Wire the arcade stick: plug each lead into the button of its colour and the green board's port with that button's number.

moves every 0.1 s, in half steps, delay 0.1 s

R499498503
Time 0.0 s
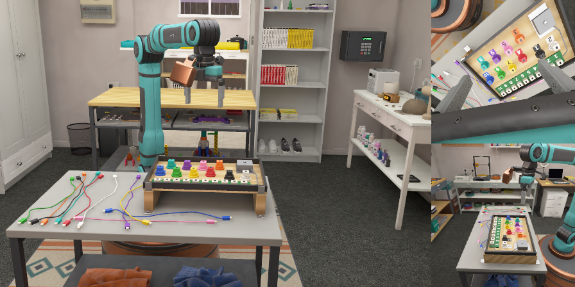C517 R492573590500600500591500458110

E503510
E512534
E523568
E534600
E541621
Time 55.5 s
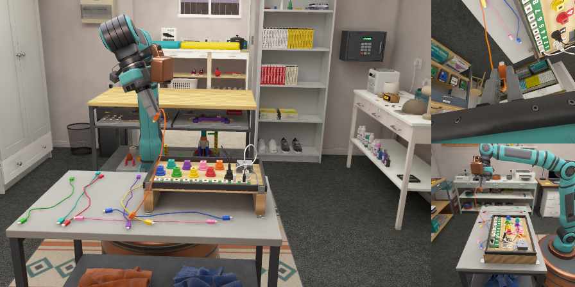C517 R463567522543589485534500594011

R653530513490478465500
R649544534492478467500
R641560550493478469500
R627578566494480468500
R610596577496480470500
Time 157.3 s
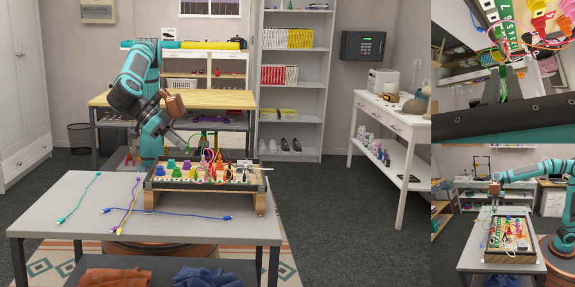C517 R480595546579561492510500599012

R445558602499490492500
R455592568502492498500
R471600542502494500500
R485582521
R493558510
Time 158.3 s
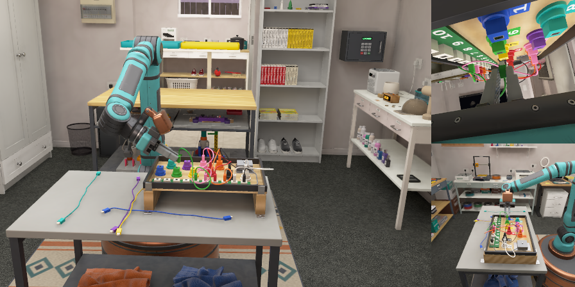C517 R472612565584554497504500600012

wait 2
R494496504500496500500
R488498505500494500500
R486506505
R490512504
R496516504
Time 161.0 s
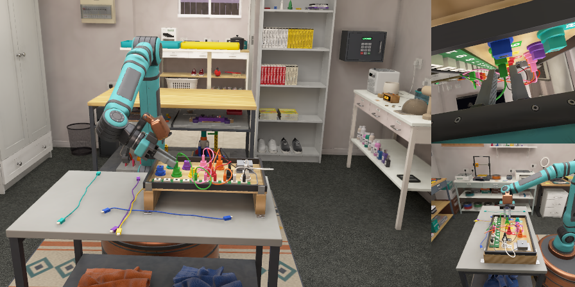C517 R470617566585553499501500600021

R486456498
R476432488498500504500
R466416475498500510500
R455414443500500520500
R447424411500498528500
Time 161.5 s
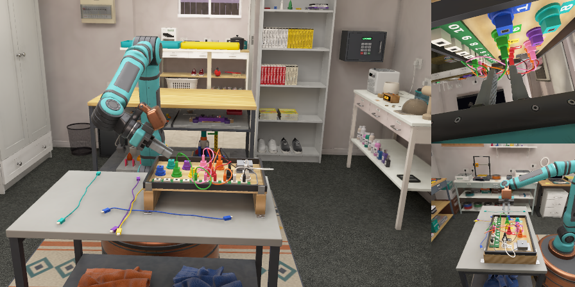C517 R466607563583556499501500600021

R444450383501492536500
R444478369498484540500
R448500372496466540500
R453514381493450538500
R455522393492438534500
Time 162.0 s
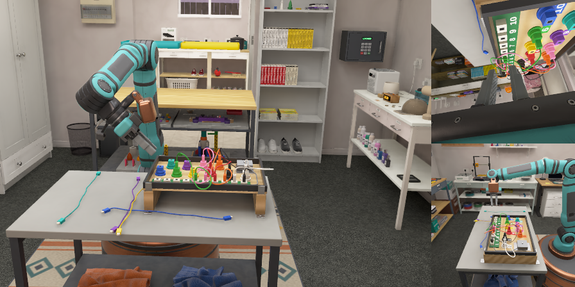C517 R455600540567574506490500599021

R457528403492432531500
R457530412490426526500
R458534417489424522500
R460536418491422516500
R459542420492422509500
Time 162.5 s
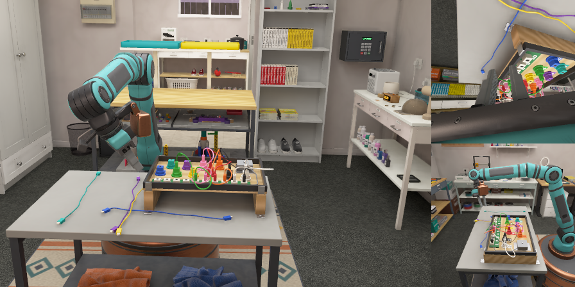C517 R447606521543586527445501583021

R460550426495422506500
R469544442497438503500
R481530466
hold
R496500501500494500500
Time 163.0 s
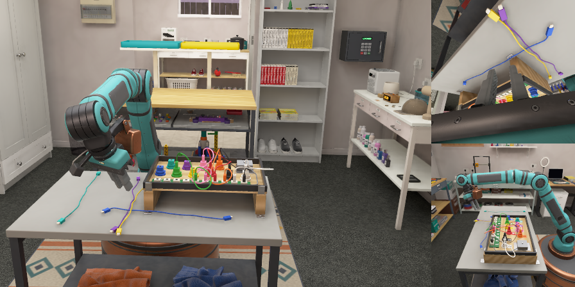C517 R441614508525588540416500553021

hold
hold
hold
R496510493493494504503
R491524485486488508500
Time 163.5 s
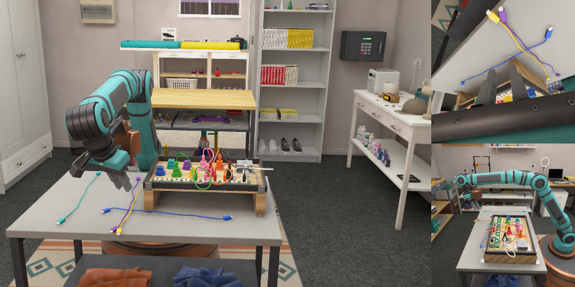C517 R441614508525588540415500552021

R487542475479478512500
R485556470475472512500
R485566467474468512500
R486572471478468509500
R489576479489468505500
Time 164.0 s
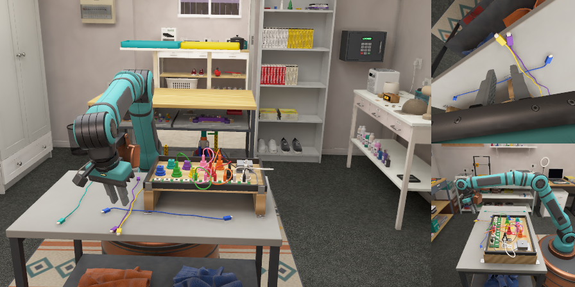C517 R438624503513594530407500538024

R493580488500472500500
R496578495509478497500
R498570501513484496500
R499554502512490497500
R499536502508496498500
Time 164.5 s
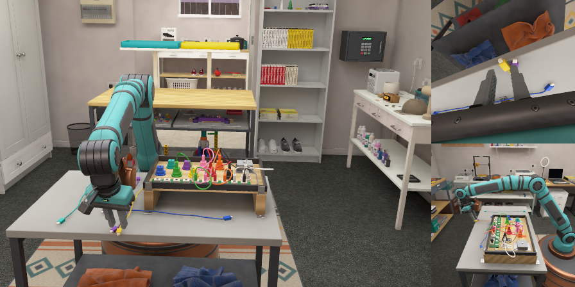C517 R437640500508594534402500522024

R498518502
R498508502502500500500
hold
hold
hold
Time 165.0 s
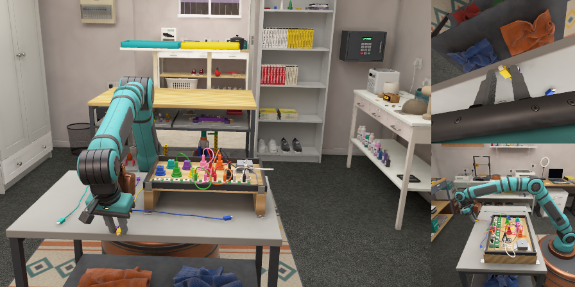C517 R437643500508593536402500521024

R498502502500500500476
hold
hold
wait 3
R497486505
R490470510
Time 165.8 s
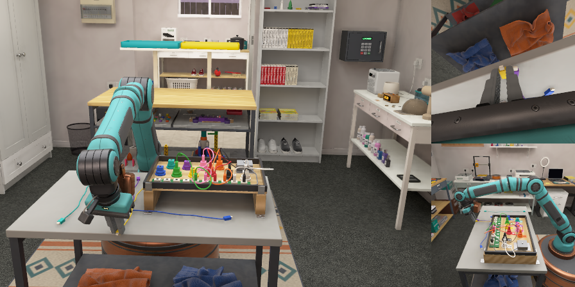C517 R437643500507593537402500521011

R472458520498504500500
R454454532500506500500
R437468540500508500500
R428484545500508500500
R429510546500508500500
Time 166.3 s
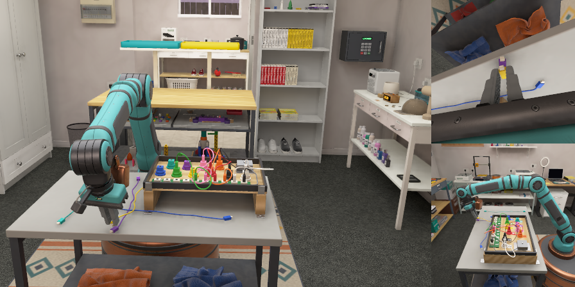C517 R431637504508593536403500523011

R438530540500508500500
R456538530
R474534518500504500510
R488522510
hold
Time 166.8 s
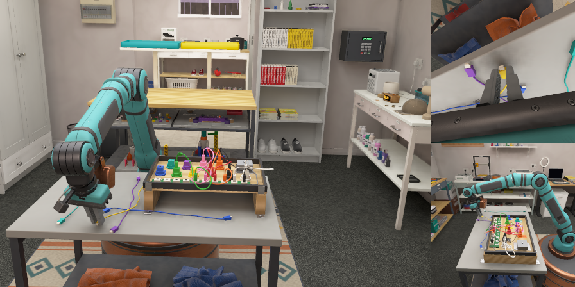C517 R420642511510593536404500528015

hold
R499496502
R498486501
R499476502496500501500
R500460506483500505500
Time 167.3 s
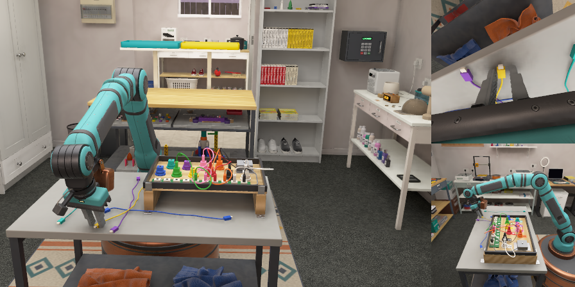C517 R420643511510593536404500528021

R502448514465500510500
R504446520448500515500
R505454524437500519500
R505466524431500520500
R505474524429500521500
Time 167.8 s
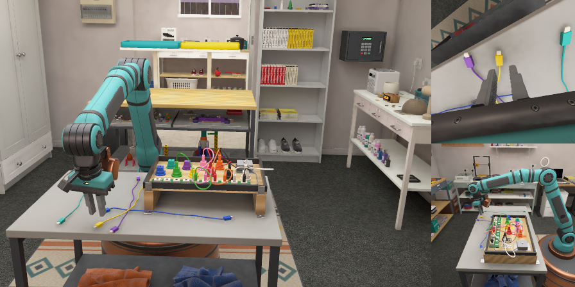C517 R420635513504599514404500528021

R505478524429500521500
R503482524429500521500
R503484524429500521500
R505486524431500521500
R504488522442498515500
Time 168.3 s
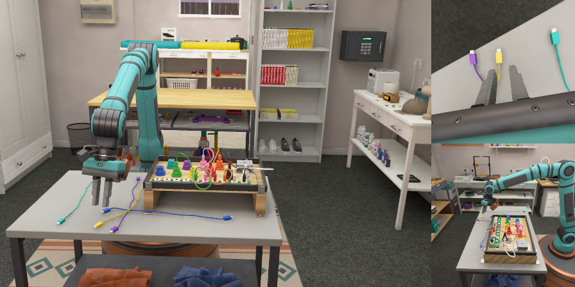C517 R421632517490594468404499528021

R505492515457498511500
R503494510475498506500
hold
hold
R501496504498500501500
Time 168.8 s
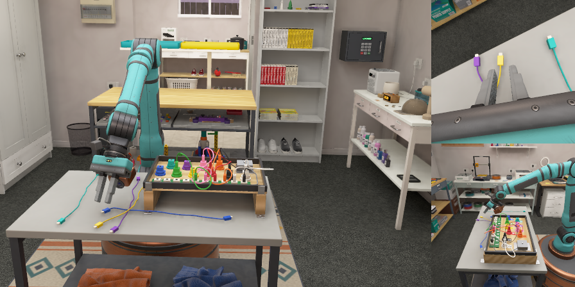C517 R421630519483581443404500528021

hold
hold
R499498502
hold
R498500501500500500503
R497506488500502500500
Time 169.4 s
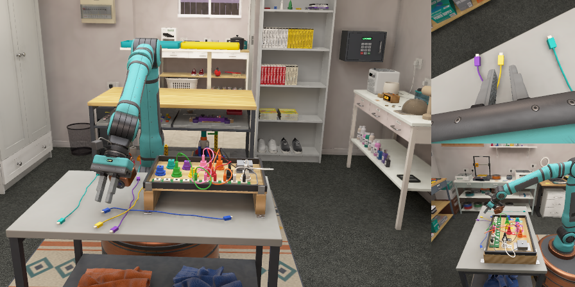C517 R422630520483580442404500528021

R497514474
R496528457500504500500
R495540449500504500500
R496550457
R496552472
